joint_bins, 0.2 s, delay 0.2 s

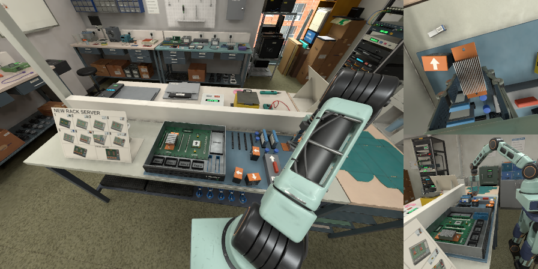R joints 40 50 -5 74 5 56 51, 469 -419 97, 0 0 -100, -99 13 0, 55. Torso joints 441. Base. Head -1 47. Camera 0 133 697, 68 -1 -73, -2 -100 0

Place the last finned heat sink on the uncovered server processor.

119 113 133 148 124 122 119 82 128 128 128 128 128 128
